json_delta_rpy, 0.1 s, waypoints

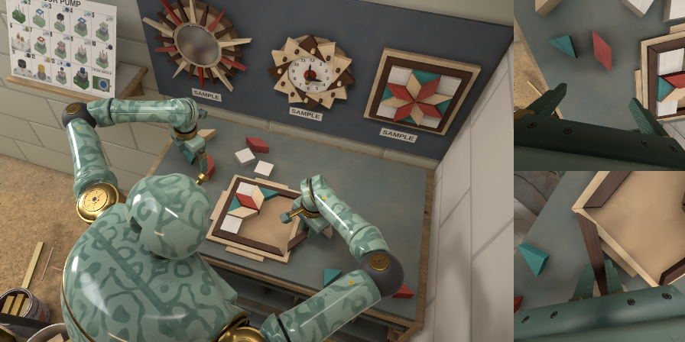R 495 -80 85, 0 0 -100, 13 99 0, 20. L 402 336 155, 1 0 -100, 0 -100 0, 110. Base. Camera -41 -374 1136, 45 42 -79, 70 -72 1

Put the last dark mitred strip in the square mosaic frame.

{"right": {"position": {"x": -7.7, "y": 21.7, "z": 0.7}, "rotation": {"roll": 0.0, "pitch": 0.0, "yaw": 13.2}, "grip": 0.00}, "left": {"position": {"x": -0.2, "y": -0.1, "z": 0.5}, "rotation": {"roll": 0.0, "pitch": 0.2, "yaw": 0.0}}, "base": {"forward": -0.1, "left": 0.0, "turn_left": 0.0}}
